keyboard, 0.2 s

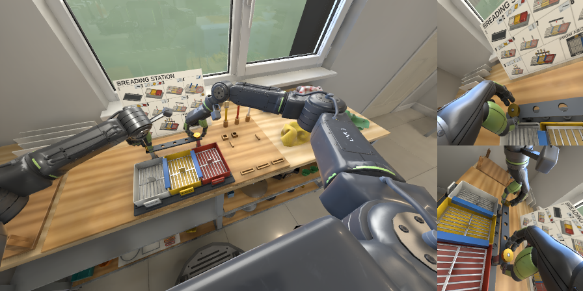R -93 442 455, -2 100 0, -100 -2 4, 31, tips 15 23 124, 24 70 125, 6 70 125, -9 40 62, -22 41 55. L -284 443 386, -1 100 0, 70 1 -72, 32, tips 15 -24 124, 23 -70 126, 6 -70 125, -10 -40 66, -22 -39 60. Base. Camera 1369, 0 75 66, 100 0 0

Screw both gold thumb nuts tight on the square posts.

R> d1 x9 thumb 0 5 0 index 0 -4 0 middle 0 -3 0 ring 0 0 2 little 1 -1 2 L> x9 thumb 0 -4 0 index 0 4 0 middle 0 4 0
